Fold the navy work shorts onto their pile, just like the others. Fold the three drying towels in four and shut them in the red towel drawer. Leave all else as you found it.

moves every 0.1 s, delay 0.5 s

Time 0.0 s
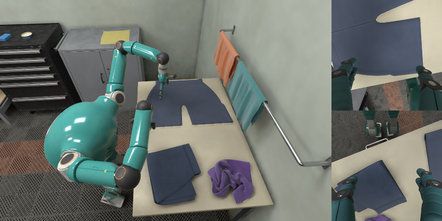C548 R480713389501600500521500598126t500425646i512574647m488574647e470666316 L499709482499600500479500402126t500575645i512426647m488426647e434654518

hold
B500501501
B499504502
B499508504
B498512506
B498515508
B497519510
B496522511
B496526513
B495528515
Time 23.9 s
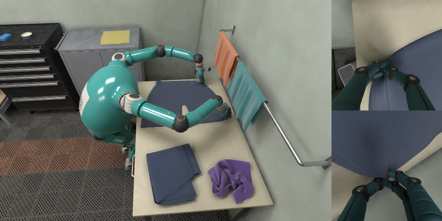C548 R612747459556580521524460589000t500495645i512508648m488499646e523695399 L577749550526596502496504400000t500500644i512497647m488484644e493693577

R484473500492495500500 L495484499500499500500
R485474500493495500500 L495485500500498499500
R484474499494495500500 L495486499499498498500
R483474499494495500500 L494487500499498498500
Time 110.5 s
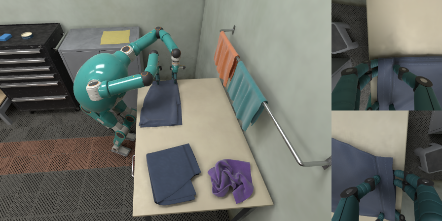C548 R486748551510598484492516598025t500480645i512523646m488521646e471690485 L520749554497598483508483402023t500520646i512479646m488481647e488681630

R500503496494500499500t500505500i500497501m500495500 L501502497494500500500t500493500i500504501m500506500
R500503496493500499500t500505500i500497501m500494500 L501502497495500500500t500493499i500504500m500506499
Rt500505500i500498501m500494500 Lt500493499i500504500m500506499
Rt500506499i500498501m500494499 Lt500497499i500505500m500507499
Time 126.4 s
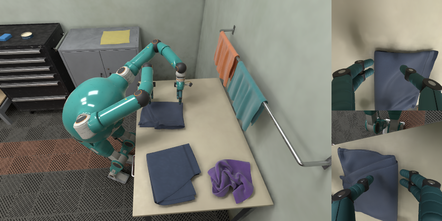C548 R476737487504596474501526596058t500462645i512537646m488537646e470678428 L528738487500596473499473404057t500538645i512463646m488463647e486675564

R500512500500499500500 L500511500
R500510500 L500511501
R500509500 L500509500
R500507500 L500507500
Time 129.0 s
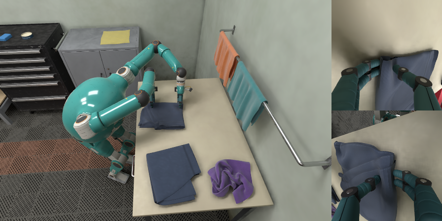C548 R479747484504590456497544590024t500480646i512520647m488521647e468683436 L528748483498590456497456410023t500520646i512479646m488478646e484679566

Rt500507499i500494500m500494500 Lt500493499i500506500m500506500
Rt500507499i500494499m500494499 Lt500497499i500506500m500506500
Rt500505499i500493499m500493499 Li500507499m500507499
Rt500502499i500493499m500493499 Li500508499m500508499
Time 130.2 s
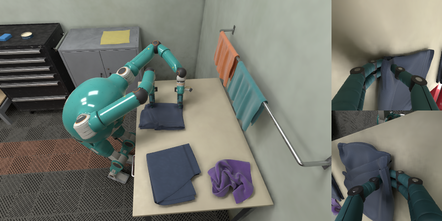C548 R479746482504589455497546589007t500485647i512508648m488510648e467681436 L528747482498589454497454411010t500516647i512489649m488490648e485679566

Rt500528485i500479489m500480490 Lt500479490i500518492m500514492
Lt500472485i500523489m500519489
Lt500473486i500521490
hold
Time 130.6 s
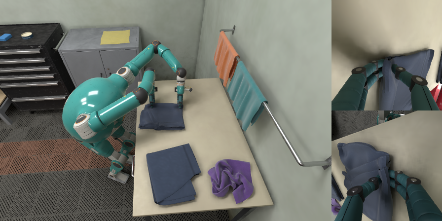C548 R479746482505589455497546589005t500486647i512507647m488508647e467681436 L528747482498589454497454411008t500517647i512490648m488493648e485679566

hold
R500494499501500500500 L500493500502500499500
R500487498503501500500 L500486499503499499500
R500479497504502500500t500527486 L500479497504498499500
R500474496505502500500 L500475496504498499500
R500472495505502500500 L500472495505498498500
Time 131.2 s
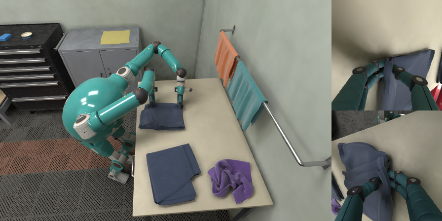C548 R479746482505589454497546589004t500486646i512506647m488508647e467681436 L528747482498589454497454411003t500515646i512494647m488495646e485679566

R500472494505502500500 L499472494506498498500
R501473493506501501500e502483481 L499472492506499499500e506486488
R500474491506501501500 L500473491507500500500e508483484
R500474489507500501500 L500474489507500501500
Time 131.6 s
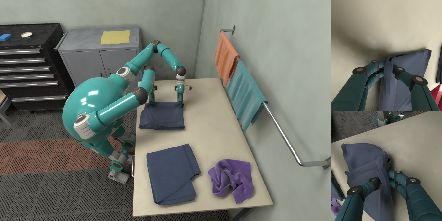C548 R479740482504591458499542591003t500486646i512506647m488507647e468676431 L528741481500591458498458409003t500515646i512494647m488495646e485677565

R500474487507500501500 L499475487507500501500
R500474486507500501500 L499474486507500501500e513490478
R500475486507500501500 L499474485507500501500
R500475486507500501500 L500476486507500501500
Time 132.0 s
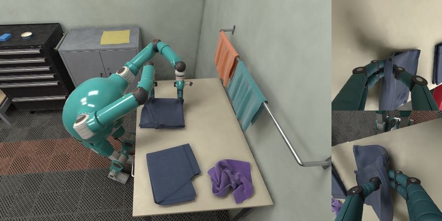C548 R479727478503595467501533595003t500486646i512506647m488508647e469669423 L528727478503595468499468405003t500515646i512494647m488495646e487671561

R500475486506501501500 L500475485507500500500
R500474486506501501500e497488477 L499475486507500500500e511491475
R500475487505500500500 L499474487505500501500
R500475487504500500500 L500475487504500501500
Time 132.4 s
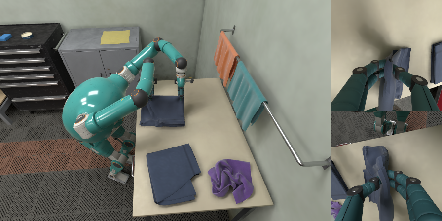C548 R479717474502597477500523597003t500487646i512506647m488508647e470665412 L528718473502597476499476403003t500515646i512493647m488495646e492666551

R500475487503500501500 L500475487504500500500
R500474487503500501500 L499475486503500500500
R500475487503500500500 L499475487503500500500m500518491
R500475487503500500500 L500475487503500500500
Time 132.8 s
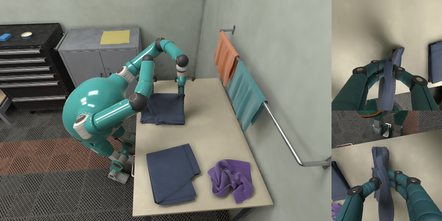C548 R479706468501599486501514599003t500487646i512506647m488508647e469660402 L528707467501599486499486401003t500515646i512493647m488495646e496662541

R500475487503500500500 L500475486503500500500
R500475487503500500500e492490488 L500475486503500500500
R500475487503500501500e492490488 L499475487503500500500
R500477487503500501500 L499477488503500500500
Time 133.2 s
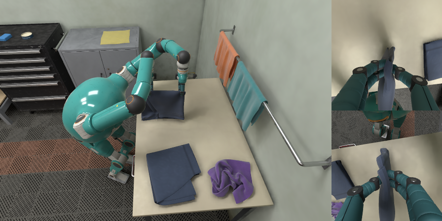C548 R479695462500600491501509600003t500487646i512506647m488508647e467657395 L528696462501600491500491400003t500515646i512493647m488495646e497657531

R500480489502500500500 L500480489503500500500
R500484492501500500500 L500485491
R500488494501500500500 L500489494501500500500
R500494497 L500494497
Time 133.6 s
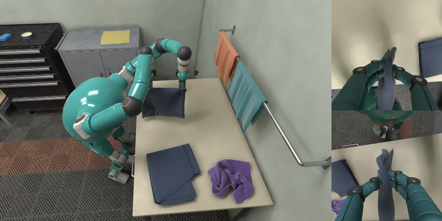C548 R479683456500600497501503600003t500487646i512506647m488508647e465653390 L528684455501600497500497400003t500514646i512493647m488494647e497652521

R500498499
hold
hold
hold
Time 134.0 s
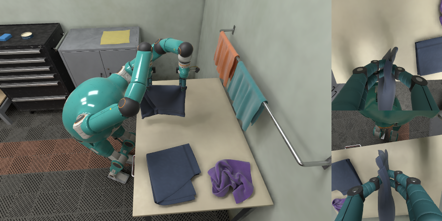C548 R479676452500600499501501600003t500487646i512506647m488508647e463651387 L528677452500600500500500400003t500514646i512493647m488494647e496649513

hold
hold
hold
hold
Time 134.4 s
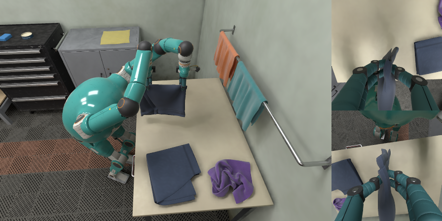C548 R479676452500600499501501600003t500487646i512506647m488508647e463651387 L528677451500600500500500400003t500514646i512493647m488494647e496649512

hold
hold
hold
hold
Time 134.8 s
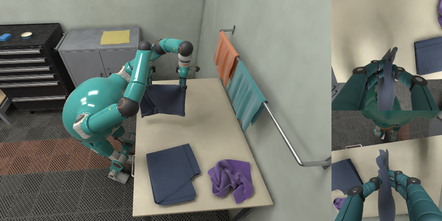C548 R479676452500600499501501600003t500487646i512506647m488508647e463651387 L528677451500600500500500400003t500514646i512493647m488494647e496649512

hold
hold
hold
hold
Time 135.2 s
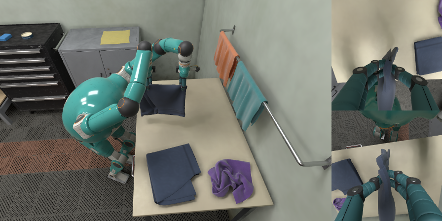C548 R479676452500600499501501600003t500487646i512506647m488508647e463651387 L528677451500600500500500400003t500514646i512493647m488494647e496649512

hold
hold
hold
hold
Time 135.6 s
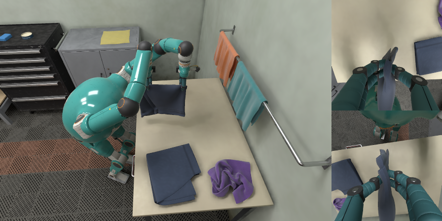C548 R479676452500600499501501600003t500487646i512506647m488508647e463651387 L528677451500600500500500400003t500514646i512493647m488494647e496649512

hold
R502499495500497500500 L502499500500498500500
R504499490500494500500 L504499499499495500500
R507499485499492500500e499501491 L507498498498492500500
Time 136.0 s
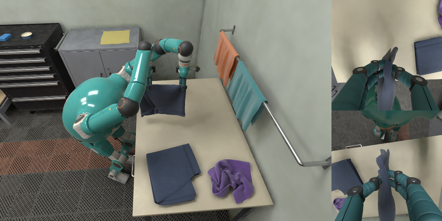C548 R479676452500600499501501600003t500487646i512506647m488508647e463651387 L528677451500600500500500400003t500514646i512493647m488494647e496649512

R509498481498490500500e496497489 L508498498498490500500e498498497
R510497480498489500500e494495488 L508498499498489500500e497497497
R511498480498489499500e493495488 L508498499498489500500
R511498481497490499500e493495489 L508498499498489500500
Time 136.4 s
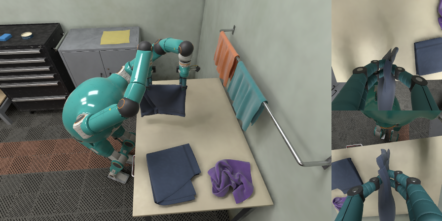C548 R480676449500600499495501600003t500487646i512506647m488508647e463651386 L529677451500600499505499400003t500514646i512493648m488494647e496649512

R512498481497490500500e493495490 L507498498498489499500
R512498481498489500500e493495490 L506498499498489499500
R512499481498489499500e494497490 L506498499498490499500
R512498480498489499500e494497490 L506498498498490499500
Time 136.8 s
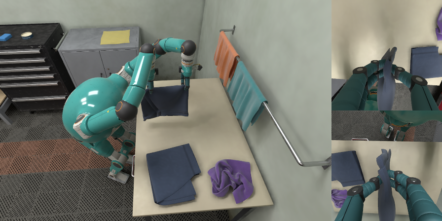C548 R484675441501600496480504598003t500487646i512506647m488508647e461650381 L533676450501600496521496402003t500514646i512493648m488494647e495648510

R513498480498489499500e495498491 L506498498498489499500
R513498481498489499500e495498492 L505498498497489499500
R513498482498489499500e496499493 L505498497497489499500
R513498482498489498500e497499493 L504498497498489499500
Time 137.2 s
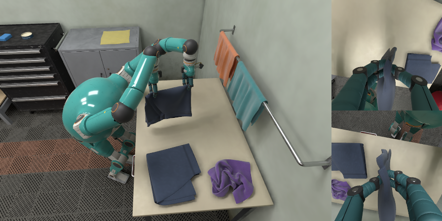C548 R489675433502600493466507594003t500487646i512506647m488508647e458648376 L535676450503600494534493406003t500514646i512493648m488494647e495648510

R514498481497489498500e497500493 L504498497498489499500
R514498482498489499500e498501494 L504498497498489499500
R515498483498489499500e499503494 L504498498498489499500
R515499482498489498500e499503493 L503498497499489498500
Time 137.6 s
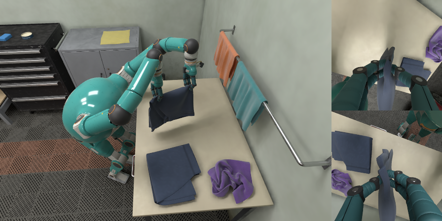C548 R495674425505600491451510587003t500487646i512506647m488508647e456648373 L538675449505599491548489413003t500514646i512493647m488494647e495647510

R515499482498490498500e499502494 L503498497499489498500
R515498483498490498500 L502498495498489498500
R516498483498489498500 L502498495498489499500
R516498483499489498500 L502498496498490499500
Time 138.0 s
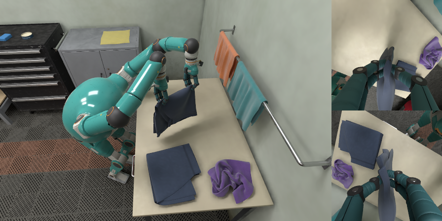C548 R502673416509599489437514576003t500487646i512506647m488508647e455648370 L540674447509599489563486424003t500514646i512493648m488494647e494647509

R516498484499489498500 L502498495499490498500
R516498484498489498500 L501499495499489498500
R516498484498489498500 L501499495499489498500
R517498485499489498500 L501498495498489498500
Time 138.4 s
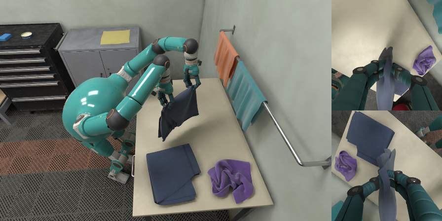C548 R508673409513599488427517567003t500487646i512506647m488508647e455650367 L541674446513598489573483434003t500514646i512493647m488494647e494646508

R517498485499489498500 L501497494498489498500
R517498485499489498500 L501498493499489498500
R517498486499489497500 L501498493499489498500
R516498487499490497500 L500498493499490498500e501501493
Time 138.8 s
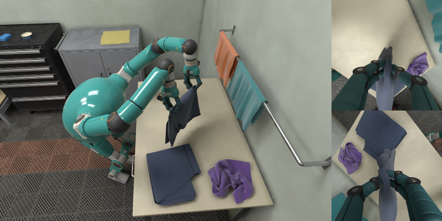C548 R515672402517598489418520554003t500487646i512506647m488508647e456652366 L542673444517598489582480446003t500514646i512493647m488494647e493645507

R514498488499491498500 L500498494499491499500e502503494
R511499491499493499500 L500500495499493499500
R508500494499495499500 L500499497500495499500
R504500497
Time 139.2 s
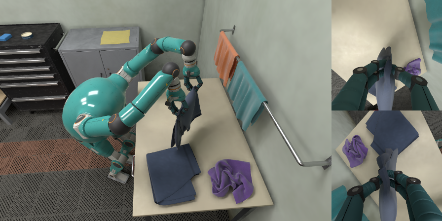C548 R523671395522597491410524538003t500487646i512506647m488508647e457654365 L542672441523597491590476463003t500514646i512493647m488494647e492644504

hold
L500500500
hold
hold
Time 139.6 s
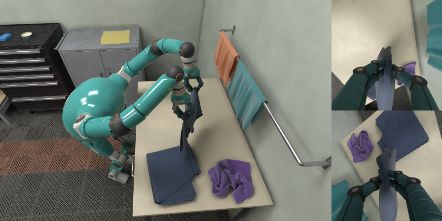C548 R527671392524597492408525529003t500487646i512506647m488508647e458654365 L543672439525597492592474471003t500514646i512493647m488494647e492644502

R500499500
hold
hold
hold
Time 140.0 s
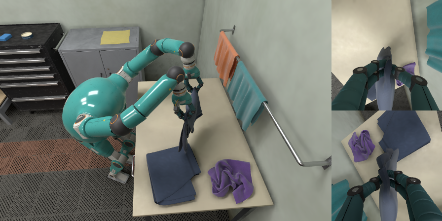C548 R528671391524597492408525529003t500487646i512506647m488508647e458654365 L543672439525597493592474471003t500514646i512493647m488494647e492644502

hold
B500498501
B499495503
B499492505
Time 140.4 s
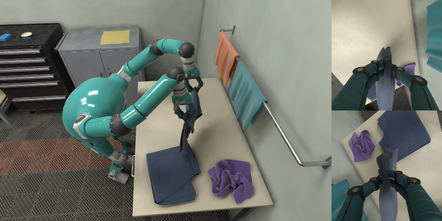C548 R528671391524597492408525529003t500487646i512506647m488508647e458654366 L543672439525597493592474471003t500514646i512493647m488494647e492644502

B499490506
B498487508
B498485509
B498482510
B498480512
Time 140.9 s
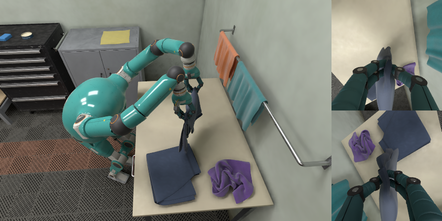C548 R528671391524597492408525528003t500487646i512506647m488508647e458654364 L542672438525597493592474472003t500514646i512493647m488494647e491644501

B497478513
B497476514
L499499500 B497474516
B497472517
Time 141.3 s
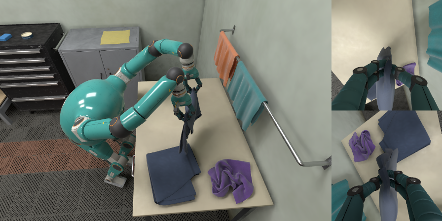C548 R527671389524597493407526526003t500487646i512506647m488508647e458654360 L540672437525597493593474474003t500514646i512493647m488494647e487644498

B496470518
B496469518
B496467520
B496466521
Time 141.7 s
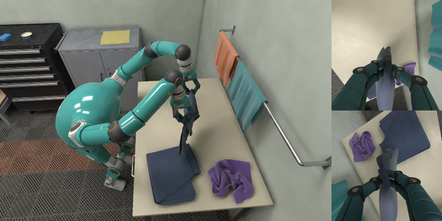C548 R526671386525597494406526522003t500487646i512506647m488508647e458654354 L537672434525597494594474478003t500514646i512493647m488494647e481644492

B496464522
B496463522
B496462522
B496461523
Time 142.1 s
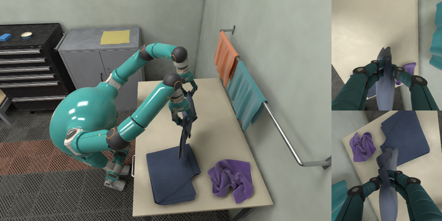C548 R524671381525597495405526517003t500487646i512506647m488508647e458654345 L533672429525597496595474483003t500514646i512494647m488494647e474644485

B496460524
B495460524
B495460524
B495459524
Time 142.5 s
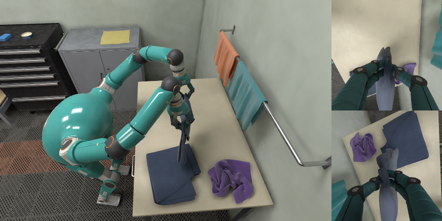C548 R523671374525597497404525510003t500487646i512506647m488508647e460654335 L528672424526597498596474490003t500514646i512494647m488494647e466644476

B496459524
B496459524
B496460524
B495460524
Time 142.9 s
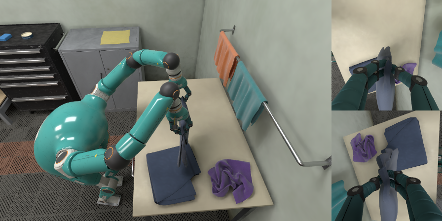C548 R522671368525597499403525503003t500487646i512506647m488508647e462654325 L523672417526597499597474497003t500514646i512494647m488494647e458644465

B495460524
B496461523
B496462523
B496463522
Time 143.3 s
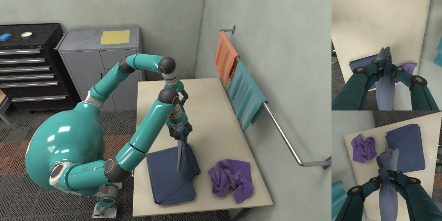C548 R521671361525597501403525496003t500487646i512506647m488508647e465654314 L520672411526597501597474504003t500514646i512494647m488494647e451644454

B496464521
B496466520
B496467520
B496468519
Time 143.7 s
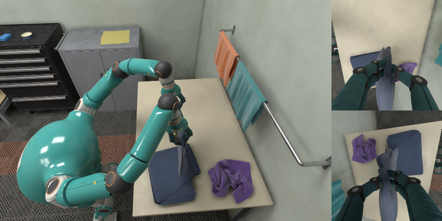C548 R521671355525597503404525490003t500487646i512506647m488508647e468654304 L516672404526597503596474510003t500514646i512494647m488494647e444644442

B497470518
B497472517
B497474516
B497476514
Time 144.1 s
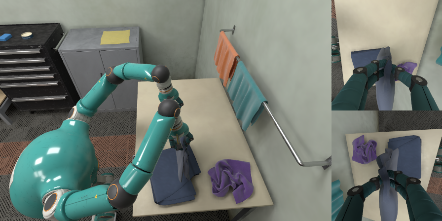C548 R522671350525597504405525484003t500487646i512506647m488508647e472654295 L514672399525597505595474516003t500514646i512494647m488494647e439644431

B497478513
B498480512
B498483511
B498485509
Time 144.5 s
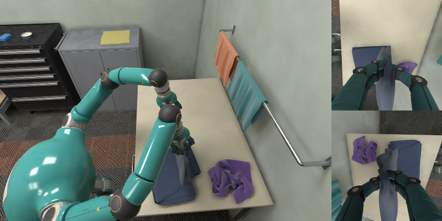C548 R522671345525597505406525479003t500487646i512506647m488508647e475654288 L512672394525597506594474521003t500514646i512494647m488494647e436644423

B498487507
B499490506
B499493505
B499495503
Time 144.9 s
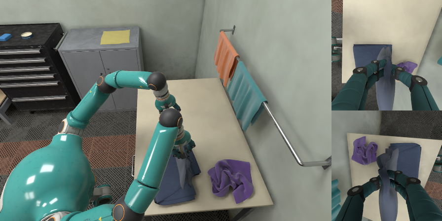C548 R523671342525597506407526475003t500487646i512506647m488508647e478654283 L510672389525597507593474525003t500514646i512494647m488494647e434644416

hold
hold
hold
hold
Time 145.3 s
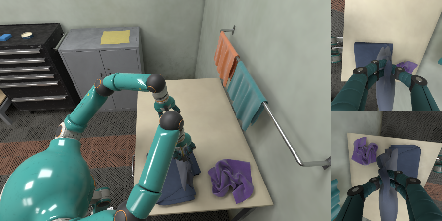C548 R523671340525597507407526474003t500487646i512506647m488508647e479654280 L510672387525597507593474526003t500514646i512494647m488494647e433644413

hold
hold
hold
hold
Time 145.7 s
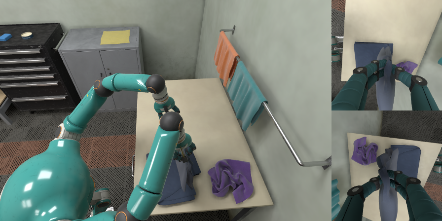C548 R523671340525597507407526473003t500487646i512506647m488508647e479654280 L509672387525597507593474527003t500514646i512494647m488494647e432644412

hold
hold
hold
hold
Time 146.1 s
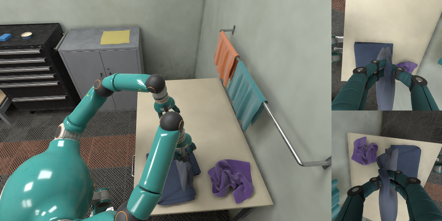C548 R523671340525597507407526473003t500487646i512506647m488508647e479654280 L509672387525597507593474527003t500514646i512494647m488494647e432644412

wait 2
R506500502500500499500 L506500502500500499500
R513501503501500497500 L513501503501500497500
R520503505501500496500 L520503505501500496500
R523504505501500495500 L523504506501500495500
R522506506502500495500 L523506506501500495500
R521507506502500495500 L521507505501500495500
R519508505502500494500 L519509505502499495500
R516510504501500494500 L516509505502499494500
